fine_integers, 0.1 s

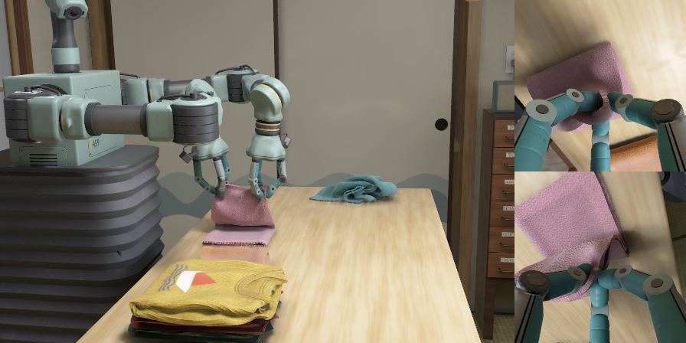R 381 49 934, 16 7 -98, -57 82 -3, 2, tips 0 -14 145, 5 4 141, -6 3 141. L 493 45 932, -11 5 -99, 99 6 -11, 8, tips 0 14 145, 11 -4 145, -9 -5 144. Base. Camera 764 -1425 1290, -19 96 -20, 98 18 -3
38053,4938,93367,-8975,28260,311,177,0,-1389,14521,498,400,14105,-584,257,14105,49278,4496,93185,-20707,-22021,615,766,0,1419,14550,1077,-381,14461,-873,-460,14430,0,0,0

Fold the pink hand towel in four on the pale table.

38003,5465,93358,-8985,28271,220,652,0,574,13379,-1191,-693,12863,1166,-706,12805,49205,5022,93185,-20751,-22034,689,0,0,616,14142,-117,20,13862,118,33,13903,-14,266,11
